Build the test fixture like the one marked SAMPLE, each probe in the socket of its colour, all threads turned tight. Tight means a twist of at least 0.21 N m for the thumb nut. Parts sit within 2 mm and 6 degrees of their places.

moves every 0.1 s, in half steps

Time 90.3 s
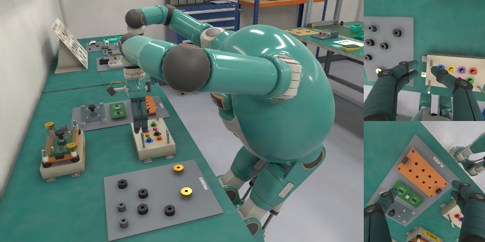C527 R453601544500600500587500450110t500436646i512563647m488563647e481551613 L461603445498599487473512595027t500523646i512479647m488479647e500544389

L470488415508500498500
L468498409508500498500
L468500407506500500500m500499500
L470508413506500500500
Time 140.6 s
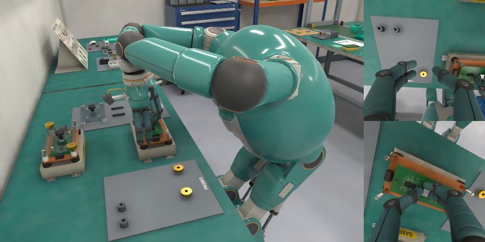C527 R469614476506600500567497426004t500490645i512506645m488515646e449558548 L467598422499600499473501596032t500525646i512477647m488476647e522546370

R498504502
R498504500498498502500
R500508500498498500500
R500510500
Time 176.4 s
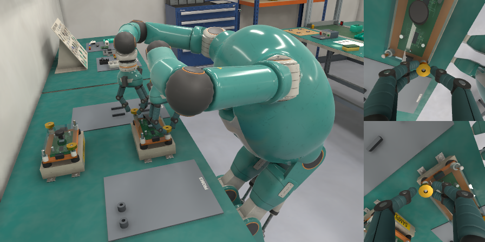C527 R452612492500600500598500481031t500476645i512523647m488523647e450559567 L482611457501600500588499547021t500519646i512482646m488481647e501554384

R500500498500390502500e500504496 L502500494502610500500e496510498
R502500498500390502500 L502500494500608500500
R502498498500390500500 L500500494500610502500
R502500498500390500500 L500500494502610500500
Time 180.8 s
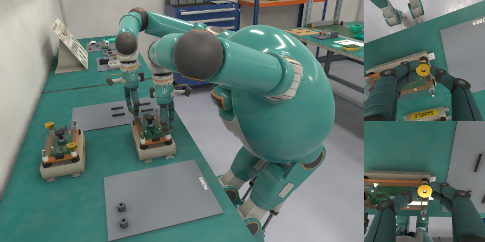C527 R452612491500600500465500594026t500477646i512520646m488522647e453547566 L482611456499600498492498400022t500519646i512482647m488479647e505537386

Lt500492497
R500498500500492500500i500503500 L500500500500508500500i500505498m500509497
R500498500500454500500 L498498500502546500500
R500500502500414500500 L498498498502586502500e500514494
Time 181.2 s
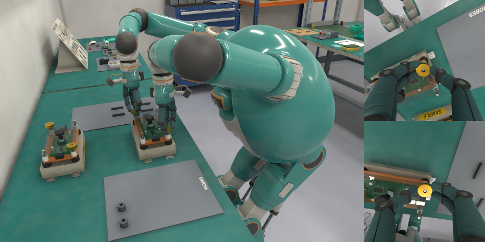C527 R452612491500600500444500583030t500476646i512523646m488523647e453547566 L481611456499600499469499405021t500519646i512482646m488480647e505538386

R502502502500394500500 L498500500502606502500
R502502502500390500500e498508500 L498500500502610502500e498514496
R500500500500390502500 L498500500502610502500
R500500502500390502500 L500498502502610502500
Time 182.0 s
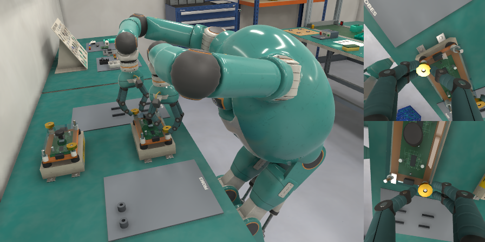C527 R453612492500600500422500438030t500476646i512523646m488523647e451553567 L481611456499600502407498537021t500519646i512482646m488480647e504545384

R498500500500390502500 L502498502502610500500
R498500500500388500500 L502500502502612502500e496516498
R498500502500388500500 L502500500502612502500t500490496m500509497
R500500500500390500500e498506500 L504498500502608502500t500489496i500505499e498508500
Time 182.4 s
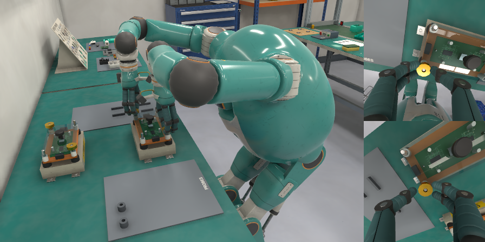C527 R452612492500600500494500400030t500476646i512523646m488523647e451555568 L481611457500600502465498594021t500520646i512483646m488481647e503549383

R500500500500390500500 L504500500502610500500t500488496m500510497
R500498498500392502500 L504498500500610500500
R500500498500388502500 L504498498500610502500i500505498
R500500500502390500500e498508498 L504500498502610502500t500488495e498512498
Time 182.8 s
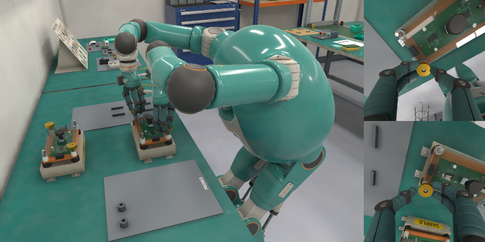C527 R452612492500600500569500427030t500476646i512523646m488523647e451558567 L481611457501600501544499590020t500519646i512483646m488481647e502552383

R500500498500390500500 L504500498502610500500
R500500498500388500500 L504500496502610500500
R498500498500388502500e500504498 L504500496502610500500e494510500
R500500498500390502500 L502500496500610500500
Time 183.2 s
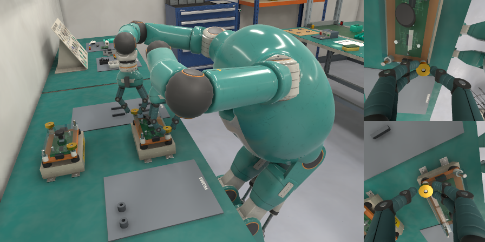C527 R452612492500600500600500501030t500476646i512523646m488523647e450559567 L482611457502600500596498529020t500519645i512482646m488481647e501555384

R502500498500390500500 L502500494500612502500
R502502498502390500500 L502498494502610502500
R500500498500390500500 L500498494502608500500e500510498
R500500498500390500500t500504500i500496500m500495500 L500500494500610500500t500492497i500505499m500508497
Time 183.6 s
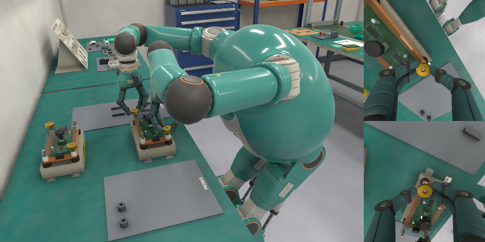C527 R452612492500600500567499574030t500476646i512523646m488523647e450562566 L482611456501600499586499449020t500519645i512482646m488480647e500558384

R502500498500388502500t500505500i500495500e500500500 L500500496500610502500t500497499i500502499m500503499
R502500498500396502500t500505500m500495500 L498500496500602500500t500501500i500499500m500499500
R500500500500434500500i500495500m500499500 L498500496500566500500t500502500i500498500m500498500
Rt500500499i500495500 Lt500504500i500497500m500497500
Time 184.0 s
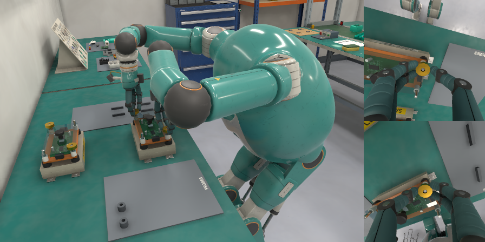C527 R452612491500600500513500599023t500479646i512518647m488520647e450562566 L482611456500600498543499410025t500521645i512479647m488478647e500561384

Rt500503499i500499500m500497499 L500500498500504500500t500504500i500497500m500497500
Rt500508497i500497498m500493498
Rt500510497i500496498m500493498
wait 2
Rm500493498 Lm500500499
Ri500495499 L502500502
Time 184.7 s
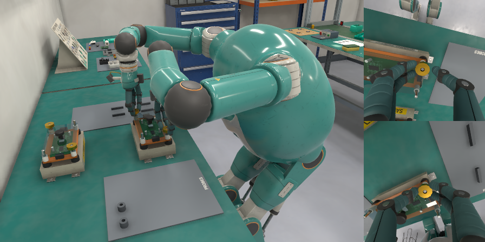C527 R452612491500600500513500599021t500480645i512517646m488519647e450563566 L482611456500600498542499409031t500524646i512477647m488476647e500561384

Rt500509497
hold
Ri500495498
Rt500510497m500492498
R502500500500524500500 L500500500500476500500m500501500
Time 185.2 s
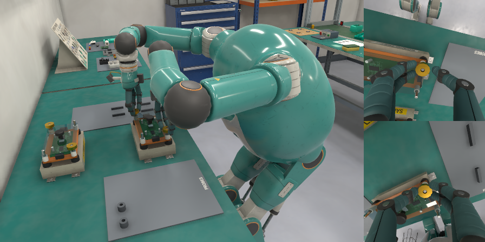C527 R452612491500600500515500599021t500480645i512517646m488519647e450563566 L482611456500600498544499410031t500524645i512477647m488476646e500561384

R500500500500568500500t500511496m500492497 L500500500498432500500e502486498
R500500502500598500500i500494498m500491497e500494502 L500500502498402498500
R500498502500608500500t500511496 L500498502498392498500
R500498500500612500500 L500498502498388500500
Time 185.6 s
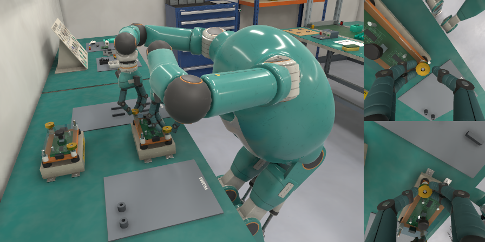C527 R452612492500600501577500564020t500480645i512517646m488519647e450562566 L482611456501600498592498462030t500524645i512477647m488477646e500558384

R500500500500612500500e502486504 L502500502498390500500
R500500500500610500500 L502500502500390500500
R500498500500610500500 L500500500500390500500
R498500500498610500500 L498502500498392498500e504484498
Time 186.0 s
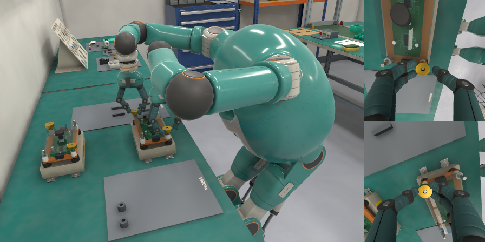C527 R452612492500600501599500487020t500481645i512517646m488519647e450560566 L482611456502600500591499542030t500524645i512477647m488477646e501556383

R498500500498610500500 L498500500498392498500
R500498502500612500500e502488502 L498500502498390498500
R500498500500612500500 L500500500498390498500
R498500500500610500500e502486502 L498500500498390500500
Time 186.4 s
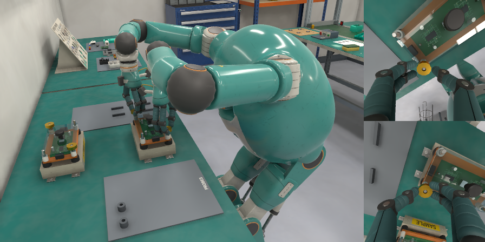C527 R452612492500600500558500418020t500481645i512517646m488519647e450558567 L482611457502600501532499595030t500524645i512477647m488477646e502552383

R498500500500610500500 L498500500498390500500e508480498
R498498500500612500500 L498500500498390498500
R498498500500612500500 L498498500498390498500
R498500500500610500500 L498502500498390500500
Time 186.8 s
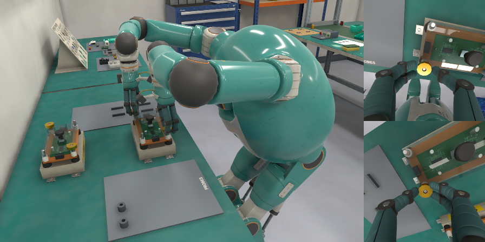C527 R453612492500600500479500402020t500481645i512517646m488519647e451556567 L481611457500600501452499588030t500524645i512477647m488477646e503549383

R498500500500612500500e504486502 L498500500498390500500e506484498
R498500502500610500500 L500500498500390498500
R498498502500610500500 L500500498498390498500e506482500
R498500502500612500500 L500502500498390498500
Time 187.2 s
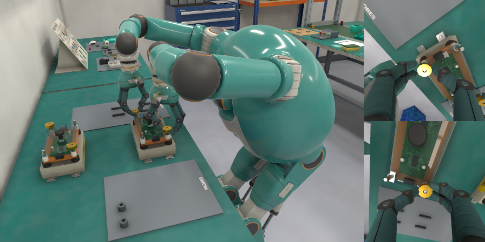C527 R453612492500600500414500449020t500481645i512517646m488519647e451553567 L481611456499600501403499525031t500524646i512477647m488477646e504546383

R498500502500612500500e504484500 L500500500498390498500e504480504
R498498502500612500500 L500500500498390498500
R498500502500612500500 L500500500498390498500
R498500502500610500500 L500500500498392498500
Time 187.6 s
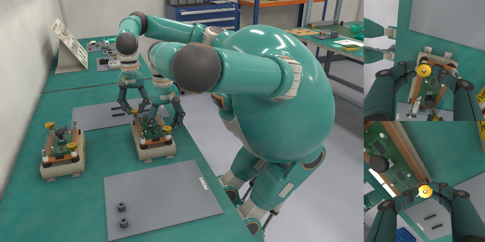C527 R453612491500600499404500529020t500481645i512517646m488519647e452551567 L481611456499600500416499446031t500524646i512477647m488477646e504542384

R498498502502610498500e504484498 L500498500498390498500e504478506
R498500502502612498500t500505499i500497499m500495499 L502500500498390498500t500495500i500505500m500504500
R500500502500612500500t500501500i500501500m500500501 L502500500498390500500
R500498502500586500500t500499500i500502500m500502500 L502500500498414500500t500495500i500505500m500504500
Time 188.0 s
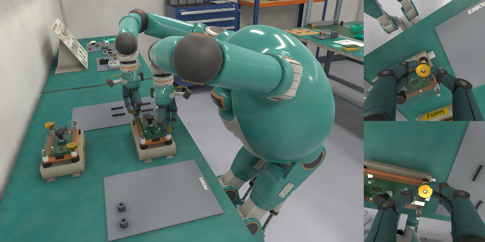C527 R452612491500600500455500589022t500480646i512518646m488520648e452548566 L482611456498600499480498402024t500520646i512480647m488479647e505538386

R500500502500540500500t500498500i500503500m500503500 L500500500500458500500t500495500i500505500m500499500
R500500500500512500500t500497499i500504500m500504499 Lt500499500i500505500
R500500500i500503500 Lt500498499i500501499m500502499
Rm500502500 Lt500494498i500504498m500506499
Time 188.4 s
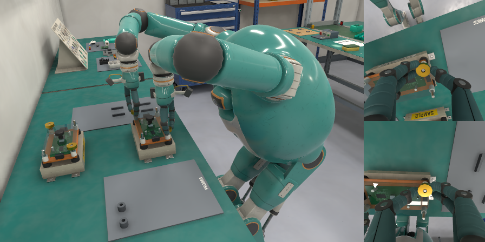C527 R452612491500600500465500594029t500477645i512522646m488524647e452548566 L482611456499600499491499400022t500519646i512482647m488478646e505538386

R500500500500474500500t500499500i500502500 L500500500500526500500t500494498
R500500502500430500500e500502500 L498500500500568500500e498506498
R500502502500400500500m500499499 L498500500502598500500t500494498i500505499m500506499
R502500502500392500500t500499500 L498500502502608502500t500492497i500506498m500506498
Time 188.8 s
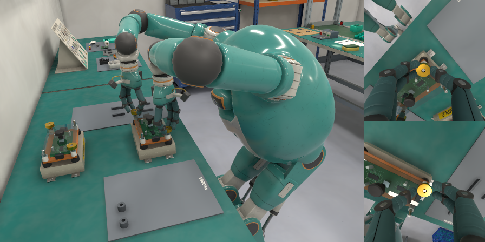C527 R453612492500600500421500562030t500476645i512523646m488524647e452549567 L481611456499600500442499419021t500519646i512483647m488480647e505540385

R502500500500390502500 L498500502502610502500e498514494
R500500500500390502500 L500500502502610502500
R500500502500392500500e498508502 L500500502502608502500t500491497i500506498m500506498
R500500502500390500500 L500500502502610502500t500490496i500507498m500507498
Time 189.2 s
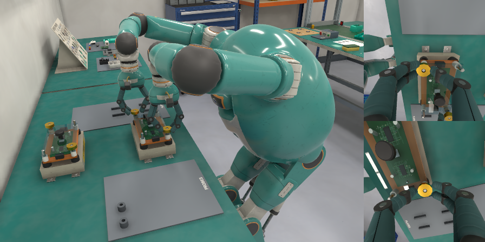C527 R453612492500600500401500485031t500476645i512523646m488523646e452552567 L481611456498600501401499487020t500519645i512483646m488480646e504543384

R498500502500390500500 L500500502502610502500t500489496m500508498
R500502502502388500500 L502500502502612502500
R500498500500390500500e498506500 L502500504500610502500e496510500
R500500500500390500500 L504500502500610502500
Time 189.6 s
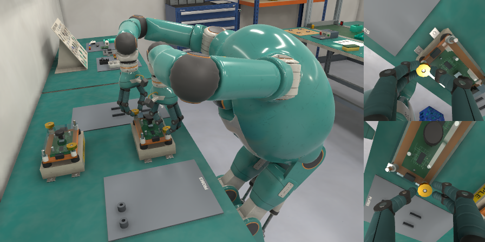C527 R453612492500600500444500417031t500476645i512523646m488523646e451554567 L481612456499600502423498564020t500519645i512483646m488480646e504547383

R498500502500388500500 L504498502502610500500
R498498500500388502500 L504500502502612500500
R500500500500390500500e500506500 L504500502502610502500e496510502
R500500500500390500500 L506500500502610502500
